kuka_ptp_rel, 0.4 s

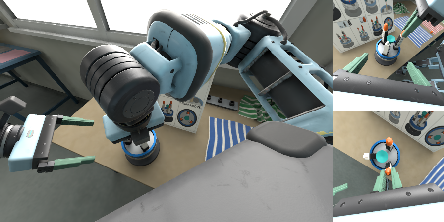R joints 131 19 -85 126 93 -94 108, 362 -29 990, 21 1 -98, -1 -100 -1, 17. L joints 119 62 -89 126 120 -46 -39, 411 107 989, -1 -78 -62, -100 2 0, 108. Torso joints 381. Base. Head -25 50. Camera 193 -32 1279, 58 -27 -77, -42 -91 0

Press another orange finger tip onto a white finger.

R: PTP_REL {A1 -0.76, A2 0.01, A3 -0.78, A4 0.35, A5 -1.17, A6 0.41, A7 0.27}
R: GRIP(10.5)
